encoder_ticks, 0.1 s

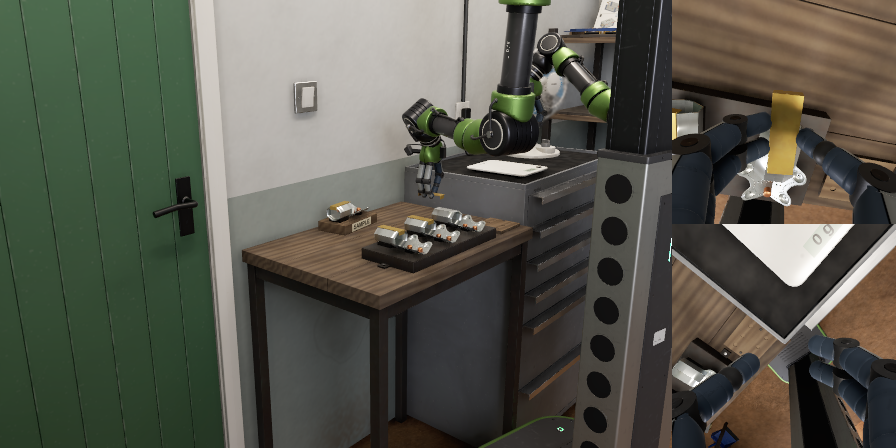R joints 7 -7 133 37 -103 131, 408 -197 285, 0 0 -100, -52 -85 0, 39, tips 0 -29 145, 12 28 146, -12 28 146. L joints -6 -2 99 37 -80 113, 471 115 122, 1 0 -100, 32 -95 0, 19, tips 0 18 145, 12 -18 146, -12 -18 146. Torso joints 825. Base. Camera -891 1354 558, 80 -53 -28, -56 -83 -2
2130,1968,3557,2471,872,3534,39,0,-29,145,12,28,146,-12,28,146,1981,2021,3180,2464,1140,3334,19,0,18,145,12,-18,146,-12,-18,146,825,0,0,2048

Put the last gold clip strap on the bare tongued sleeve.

2130,1970,3555,2470,873,3534,39,0,-29,145,12,27,147,-12,27,146,1954,1964,3226,2473,1124,3306,5,0,14,143,12,-15,145,-12,-15,145,825,0,0,2048
